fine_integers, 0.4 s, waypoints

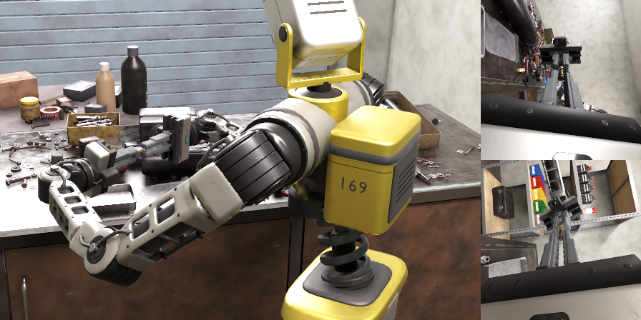R 489 -119 1015, 15 99 0, -8 1 100, 9. L 497 -67 1015, -14 -99 0, -33 5 94, 12. Camera -402 1095 1619, 44 -81 -39, -87 -48 3
48890,-11863,101507,697,21118,21045,909,49706,-6678,101537,15291,-3779,1551,1204

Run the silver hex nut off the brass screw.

48882,-11872,101506,2086,21629,21712,2409,49657,-6739,101519,15031,-4735,2528,6
